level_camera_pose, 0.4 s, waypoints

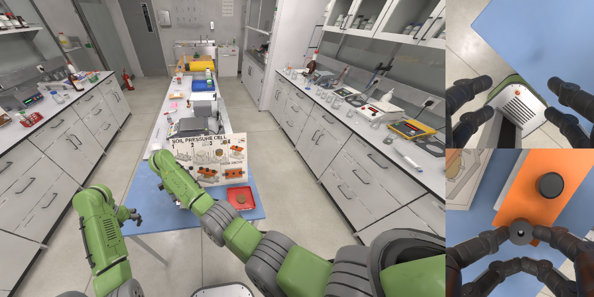R -228 672 380, 0 100 0, 62 0 -79, 19, tips 18 -16 145, 18 19 145, -18 5 141, -18 -4 141. L -408 690 235, 0 100 0, 62 0 79, 57, tips 18 36 146, 18 -37 146, -18 -36 146, -18 36 146. Base. Camera 765, 0 68 73, 100 0 0
R443668345500600500562500421019t500500500i500500500m500500500r500500500 L398673309500600500562500579057t500500500i500500500m500500500r500500500 B500500500

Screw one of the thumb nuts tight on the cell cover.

R442668349501600501472501404004t500535479i500451466m500464473r500534474 Li500499500r500501500
